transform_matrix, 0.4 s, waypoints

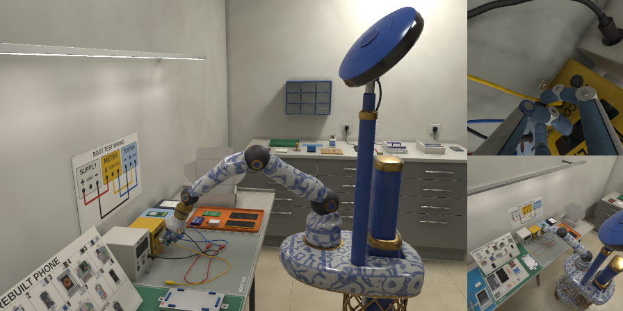R 702 88 37, 46 0 -89, 89 2 46, 15, tips 0 28 101, 9 -4 128, -8 -4 127. Base. Camera 115 1413 771, 21 -95 -24, -98 -21 -2
matrix: -0.017 0.890 0.456 0.702 1.000 0.018 0.003 0.088 -0.006 0.456 -0.890 0.037; gripper: 0.015; thumb: 0.000 0.028 0.101; index: 0.009 -0.004 0.128; middle: -0.008 -0.004 0.127
base: 0.000 0.000 0.000

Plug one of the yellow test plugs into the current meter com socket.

matrix: -0.020 0.889 0.458 0.698 1.000 0.021 0.003 0.088 -0.007 0.457 -0.889 0.039; gripper: 0.017; thumb: 0.000 -0.015 0.132; index: 0.018 0.012 0.135; middle: -0.019 0.010 0.134
